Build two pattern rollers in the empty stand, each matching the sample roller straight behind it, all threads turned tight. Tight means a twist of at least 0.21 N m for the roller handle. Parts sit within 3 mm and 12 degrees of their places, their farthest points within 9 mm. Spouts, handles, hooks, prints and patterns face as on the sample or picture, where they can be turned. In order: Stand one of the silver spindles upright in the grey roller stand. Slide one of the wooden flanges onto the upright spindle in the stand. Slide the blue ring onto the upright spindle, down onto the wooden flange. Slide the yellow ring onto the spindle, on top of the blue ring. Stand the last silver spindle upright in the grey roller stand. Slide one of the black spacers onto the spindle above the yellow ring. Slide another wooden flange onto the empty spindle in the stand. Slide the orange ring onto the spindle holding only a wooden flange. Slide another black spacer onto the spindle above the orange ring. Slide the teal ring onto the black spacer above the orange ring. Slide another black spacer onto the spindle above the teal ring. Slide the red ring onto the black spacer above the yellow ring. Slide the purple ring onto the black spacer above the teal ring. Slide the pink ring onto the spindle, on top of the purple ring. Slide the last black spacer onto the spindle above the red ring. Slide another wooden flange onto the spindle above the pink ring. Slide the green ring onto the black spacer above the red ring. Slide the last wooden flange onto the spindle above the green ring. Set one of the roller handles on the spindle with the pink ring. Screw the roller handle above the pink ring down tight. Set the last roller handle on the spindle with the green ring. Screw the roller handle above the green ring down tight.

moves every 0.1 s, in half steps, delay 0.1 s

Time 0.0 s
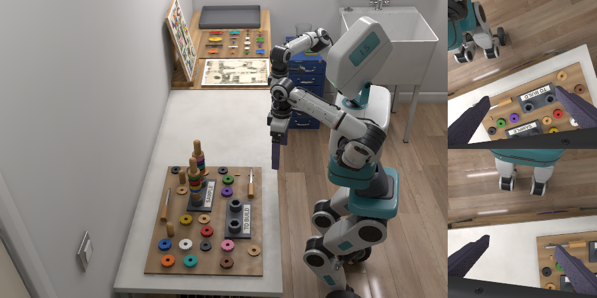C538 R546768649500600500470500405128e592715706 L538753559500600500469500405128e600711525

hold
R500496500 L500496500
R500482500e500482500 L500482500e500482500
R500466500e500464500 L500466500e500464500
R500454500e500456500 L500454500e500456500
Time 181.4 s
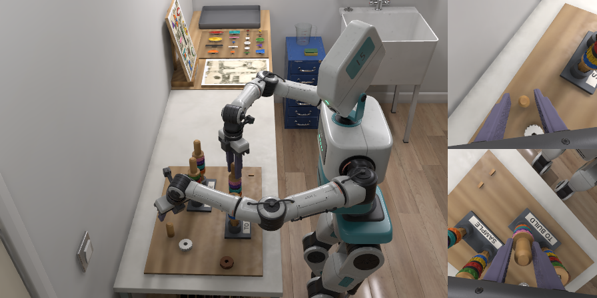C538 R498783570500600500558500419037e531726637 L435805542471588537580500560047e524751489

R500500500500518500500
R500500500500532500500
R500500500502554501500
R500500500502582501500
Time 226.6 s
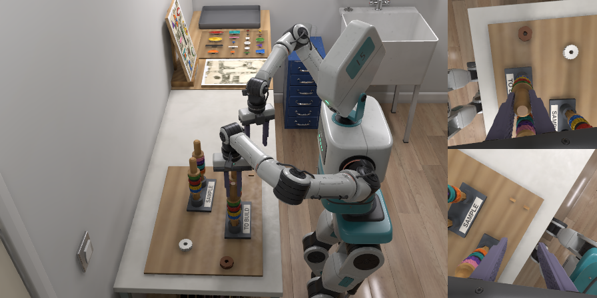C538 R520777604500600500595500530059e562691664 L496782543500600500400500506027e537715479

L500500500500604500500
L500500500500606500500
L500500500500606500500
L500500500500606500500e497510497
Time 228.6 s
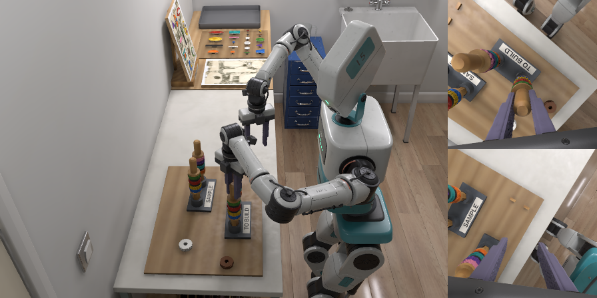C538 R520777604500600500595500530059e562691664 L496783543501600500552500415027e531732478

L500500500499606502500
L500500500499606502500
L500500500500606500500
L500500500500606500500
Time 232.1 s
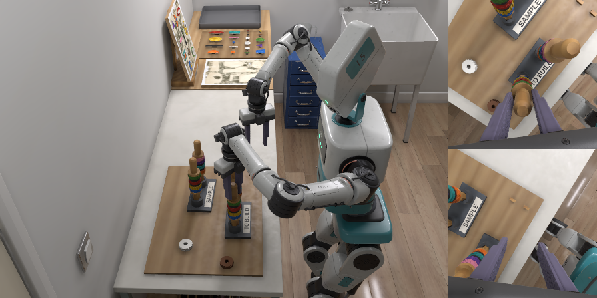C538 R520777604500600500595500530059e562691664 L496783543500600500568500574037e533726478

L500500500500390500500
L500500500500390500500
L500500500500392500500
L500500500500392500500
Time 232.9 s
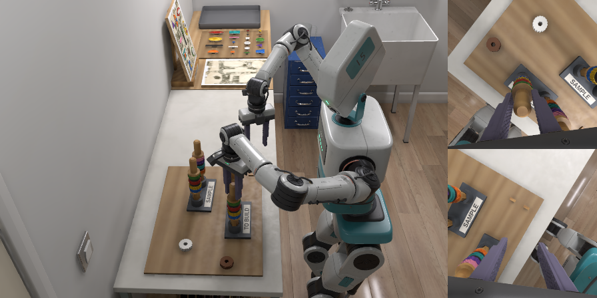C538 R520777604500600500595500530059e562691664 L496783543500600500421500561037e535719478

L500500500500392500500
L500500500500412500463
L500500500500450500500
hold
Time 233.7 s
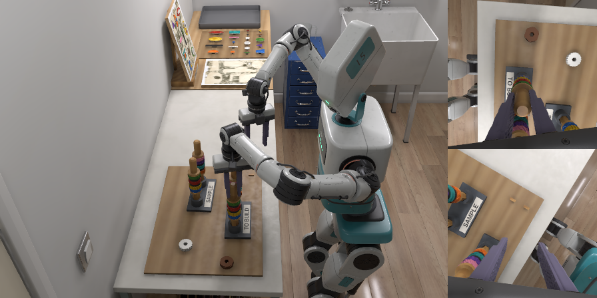C538 R520777604500600500595500530059e562691664 L496783543500600500400500491027e536716479

L500500500500584500500
L500500500500604500500e497512497
L500500500500610500500
L500500500500610500500
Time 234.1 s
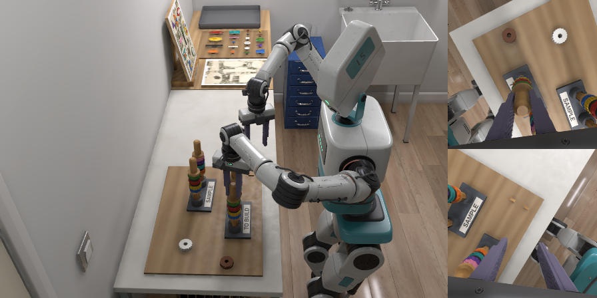C538 R520777604500600500595500530059e562691664 L496783543500600500410500544027e536718479

L500500500500610500500
L500500500500612500500
L500500500500612500500
L500500500500610500500e496510499
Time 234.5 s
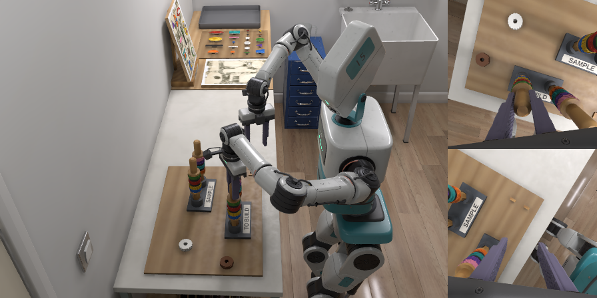C538 R520777604500600500595500530059e562691664 L496783543500600500483500599027e534723478

L500500500500610500500
L500500500499610502500
L498500499499610502500
L498500499500612500500
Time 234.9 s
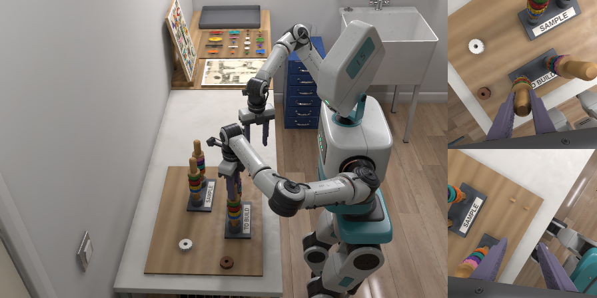C538 R520777604500600500595500530059e562691664 L496783543500600500553500585027e533725478

L498500499500612500500
L500500500499610502500e498508499
L500500500499610502500
L498500499499610502500
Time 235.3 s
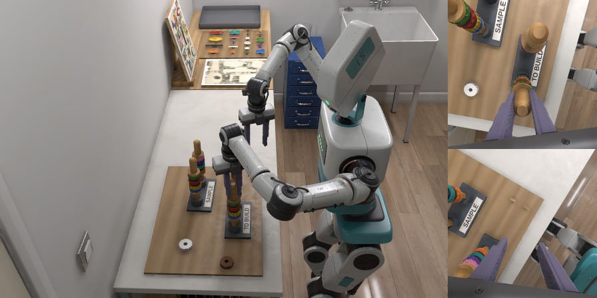C538 R520777604500600500595500530059e562691664 L496783543500600500598500518027e532728478

L498500499500610500500
L498500499500612500500e498508499
L500500500499612502500
L500500500499612502500
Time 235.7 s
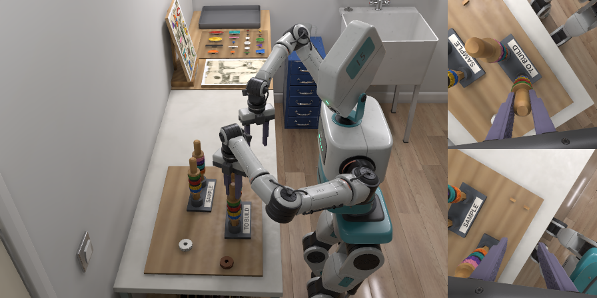C538 R520777604500600500595500530059e562691664 L496783543501600500579500439027e531731478

L499500502500612500500
L502500501500612500500
L502500501500614500500e497504503
L500502500500590500500
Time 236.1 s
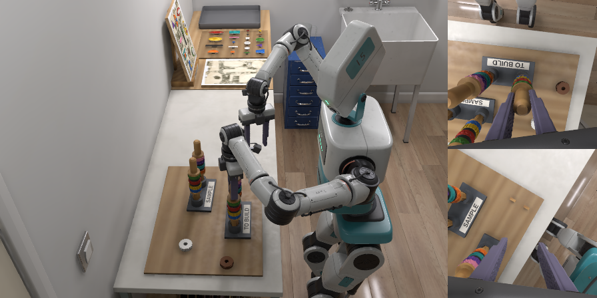C538 R520777604500600500595500530059e562691664 L496783543500600500499500400028e530733478

L500502500500544500500
hold
hold
L500502500500530500500
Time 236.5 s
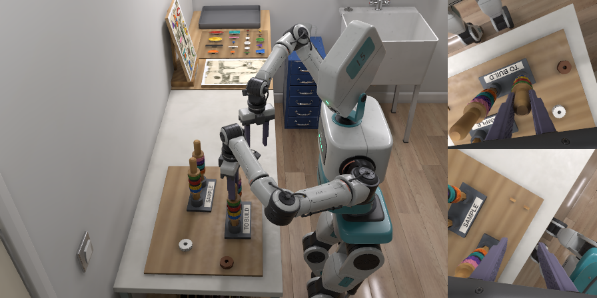C538 R520777604500600500595500530059e562691664 L496783543500600500470500405027e530734478

L500502500500560500500
L500502500500570500500
L500500500500566500500
L501500498500542500500
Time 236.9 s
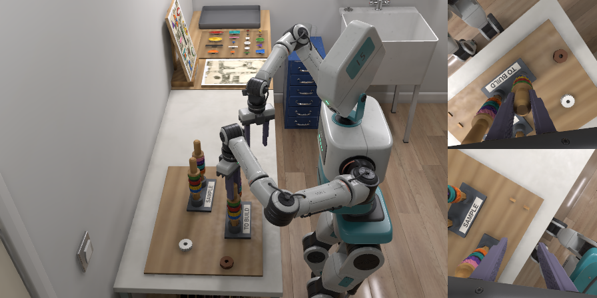C538 R520777604500600500595500530059e562691664 L496783543500600500440500420028e530735478

hold
hold
L500500500500502500515
hold
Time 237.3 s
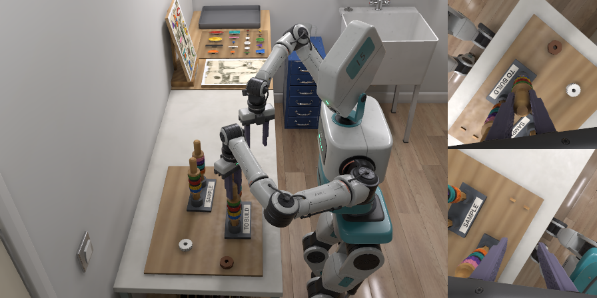C538 R520777604500600500595500530059e562691664 L496783543500600500426500432027e530735478

hold
hold
L501500498
L505496494
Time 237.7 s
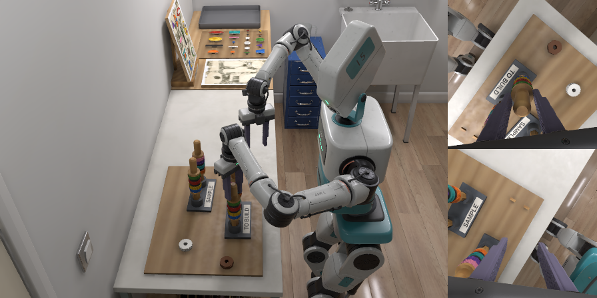C538 R520777604500600500595500530059e562691664 L496783543500600500426500433042e530735478

L510490488
L519482477
L531474469500500500503
L542468465e531468463
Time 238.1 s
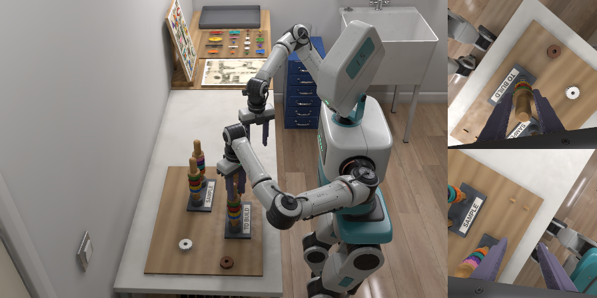C538 R520777604500600500595500530059e562691664 L500780539500600501426500433042e532735475

L552462466498500499508e536460463
L564456467e535472464
L569454467498500499505e534482466
L572452467e534484466
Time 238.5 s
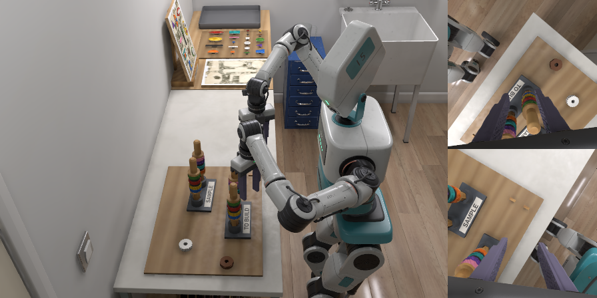C538 R520777604500600500595500530059e562691664 L514770531499600500426499433056e541728465

L571454468501500498504e536482470
L560460472e532486474
L549468476
L534476484498500499500
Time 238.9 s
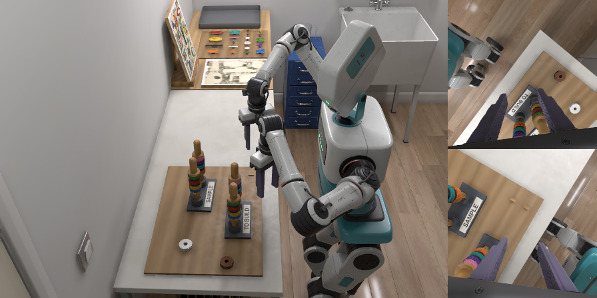C538 R520777604500600500595500530059e562691664 L527761524499600501426500433060e548725459

L521486491
L510494498
hold
hold
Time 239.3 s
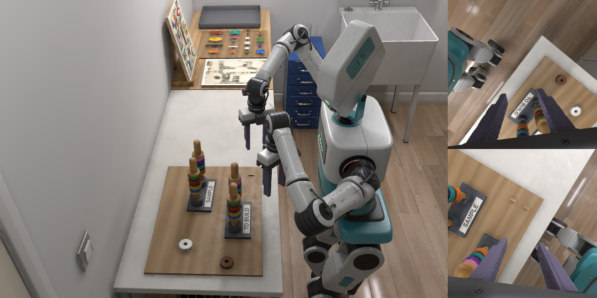C538 R520777604500600500595500530059e562691664 L530759523499600500426500433060e549724458

hold
hold
hold
hold
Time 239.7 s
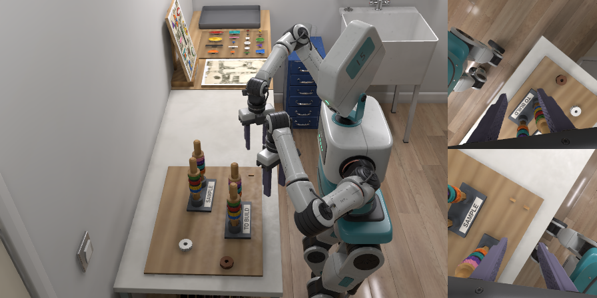C538 R520777604500600500595500530059e562691664 L530759523500600500426500433060e549724458

hold
hold
hold
hold
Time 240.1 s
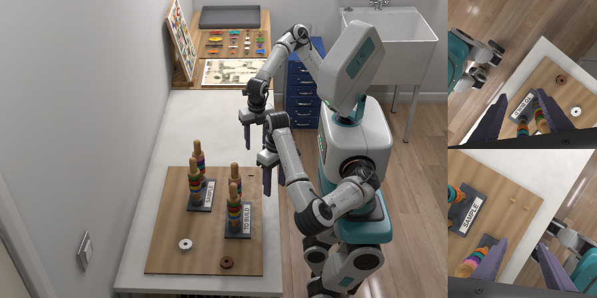C538 R520777604500600500595500530059e562691664 L530759523500600500426500433060e549724458

done
